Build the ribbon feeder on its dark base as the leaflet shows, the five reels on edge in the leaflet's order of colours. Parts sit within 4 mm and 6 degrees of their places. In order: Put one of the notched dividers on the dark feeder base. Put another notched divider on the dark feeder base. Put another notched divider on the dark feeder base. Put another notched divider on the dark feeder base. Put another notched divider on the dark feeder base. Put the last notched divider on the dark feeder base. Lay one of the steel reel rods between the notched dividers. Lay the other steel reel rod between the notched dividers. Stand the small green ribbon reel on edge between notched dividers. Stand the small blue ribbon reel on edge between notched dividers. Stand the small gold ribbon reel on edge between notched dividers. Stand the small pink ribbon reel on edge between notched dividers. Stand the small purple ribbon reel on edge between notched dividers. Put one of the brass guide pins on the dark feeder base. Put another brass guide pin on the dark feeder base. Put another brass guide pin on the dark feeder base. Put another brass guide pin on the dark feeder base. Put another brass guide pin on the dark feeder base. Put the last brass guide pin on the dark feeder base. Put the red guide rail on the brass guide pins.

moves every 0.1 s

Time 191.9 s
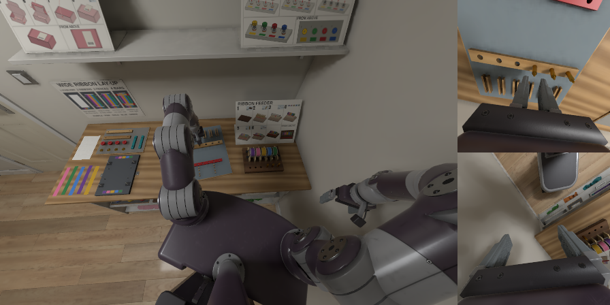C559 R599656285500600500407500536094e566544259 L443710402496598518402500478022e452595354 E521559

hold
hold
L500508499
L499517499
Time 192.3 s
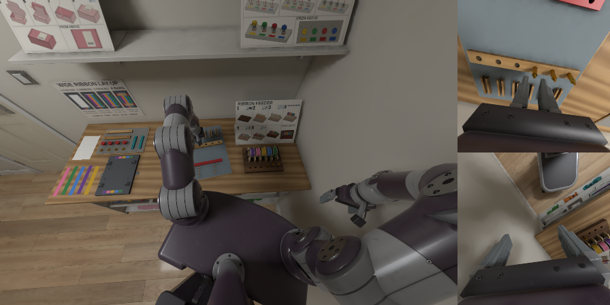C559 R599656285500600500407500536094e566544259 L443711402496598518402500478022e452597354 E521559

L499521499500500500500
L500521499
L500517499
L500512499
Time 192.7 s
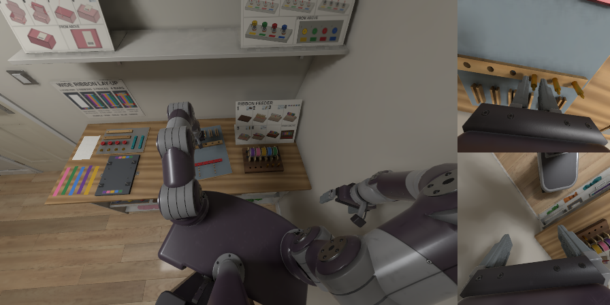C559 R599656285500600500407500536094e566544259 L443721402496598517402500478022e451605355 E521559

L500506498
hold
hold
hold
L500499499500500500478
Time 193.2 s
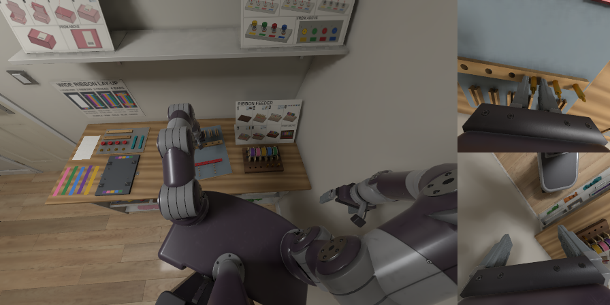C559 R599656285500600500407500536094e566544259 L443723402496598518402500478022e451607356 E521559

hold
hold
hold
L500497499
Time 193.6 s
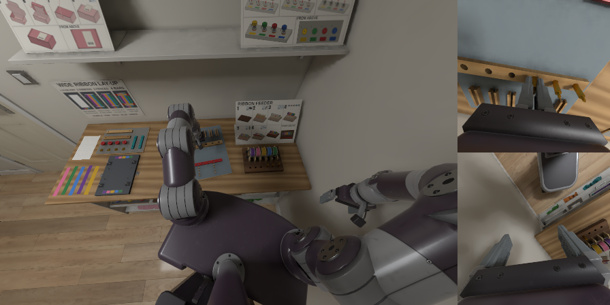C559 R599656285500600500407500536094e566544259 L443723402496598518402500478010e451607356 E521559

L500487499
L502475499
L509467496499500500500
L518466491498501500500
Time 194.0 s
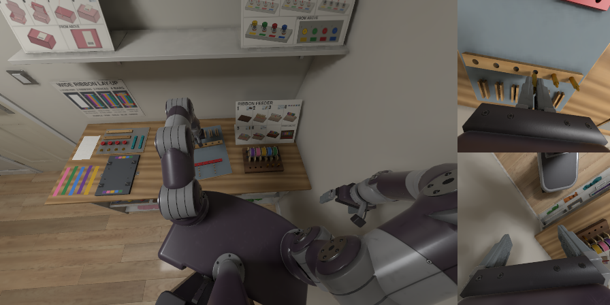C559 R599656285500600500407500536094e566544259 L445714402496598518402500478010e453598354 E521559

L531476485497502499500
L543487481496502499500
L549493479495502499500
L551496478495502499500
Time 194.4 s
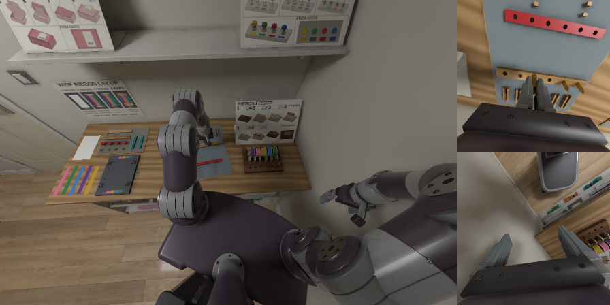C559 R599656285500600500407500536094e566544259 L459707396496599514402499480010e463589352 E521559

L552497478497502499500
L550497477497502498500
L550497477498503498500
L551497478499503499500
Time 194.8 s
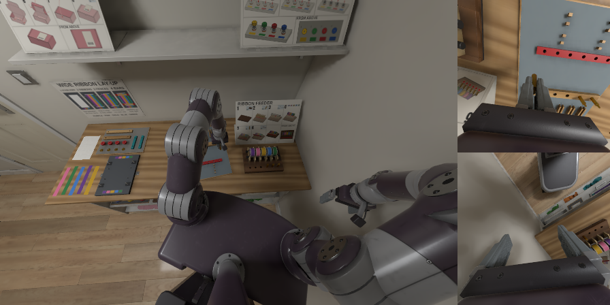C559 R599656285500600500407500536094e566544259 L484705385498600509401499484010e478586349 E521559

L550497478499502499500
L550498478499502499500
L550498479500502500500
L550498479501503500500
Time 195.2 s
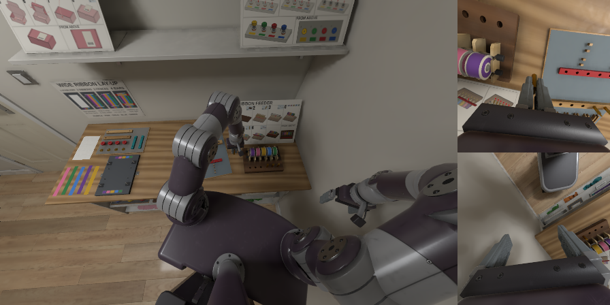C559 R599656285500600500407500536094e566544259 L506705376498600509401499487010e493586342 E521559

L551497479502503499500
L550498479503502499500
L550498479503502499500
L550499480503503500500
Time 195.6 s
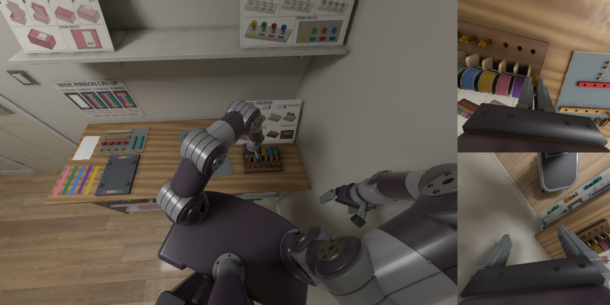C559 R599656285500600500407500536094e566544259 L528704367498599513400499491010e507587333 E521559

L549501481504503500500
L544505482504502499500
L527515488
L510525495501501499500
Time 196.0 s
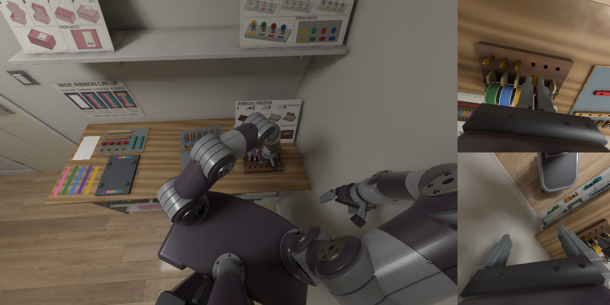C559 R599657285500600500407500536094e565544259 L545706361498598518400499493010e517593325 E521559

L501524499
L499516500
L499508499
hold
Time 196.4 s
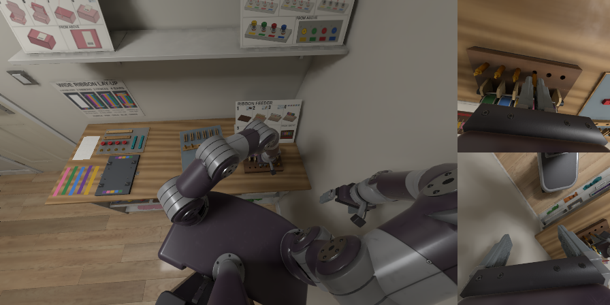C559 R599657285500600500407500536094e566544259 L547715360499598518400500494010e518600326 E521559

hold
hold
hold
hold
L498499500
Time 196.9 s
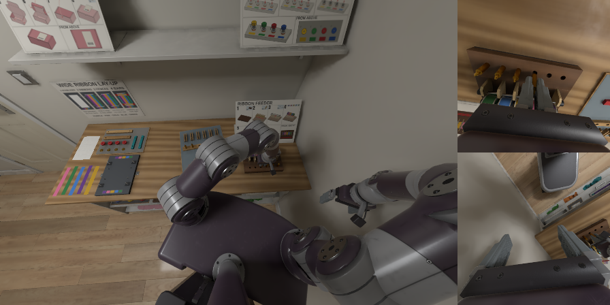C559 R599657285500600500407500536094e566544259 L547715360499598518400500494010e518600326 E521559

L497499500
hold
hold
hold
L500503500
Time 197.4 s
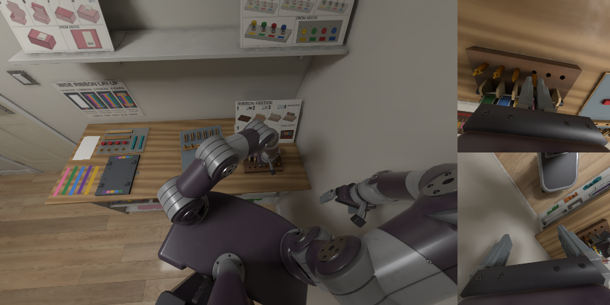C559 R599657285500600500407500536094e566544259 L546715360499598518400500494010e518600326 E521559

L500506500
hold
hold
hold
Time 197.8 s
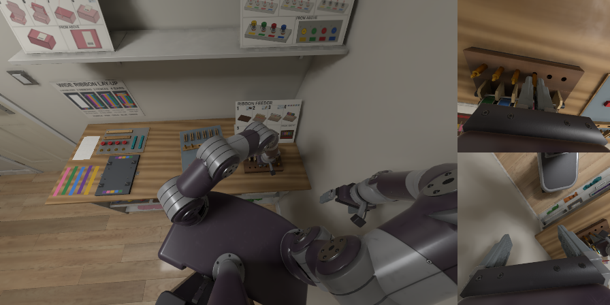C559 R599657285500600500407500536094e566544259 L547717360499598518400500494010e518602326 E521559

hold
L499502499
L499506499
L499508500
L498508500
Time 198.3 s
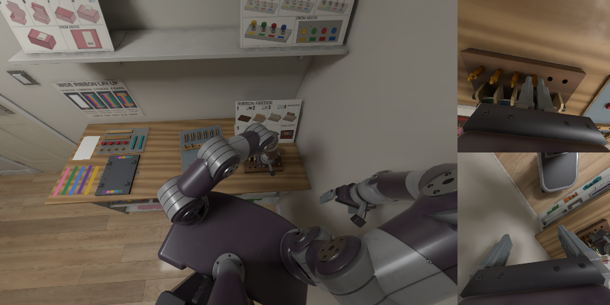C559 R599657285500600500407500536094e566544259 L547719360498598518400500494010e519604326 E521559

L498505500
hold
hold
L499499499501500500512
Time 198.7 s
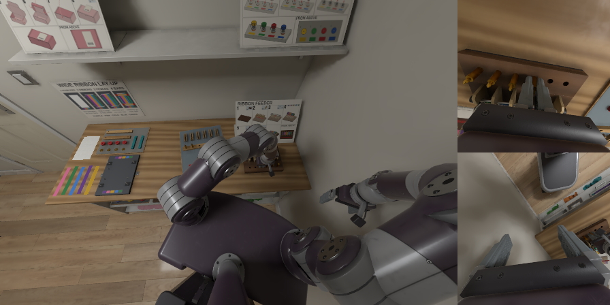C559 R599657285500600500407500536094e565544259 L547721360499598518400500494010e519605327 E521559

hold
hold
hold
L499497500
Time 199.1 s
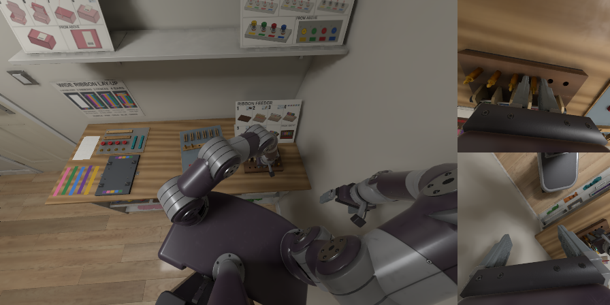C559 R599657285500600500407500536094e566544259 L547721360499598519400500494022e519605326 E521559

L499488500
L498477500
L495469501499500500500
L489466503499499500500
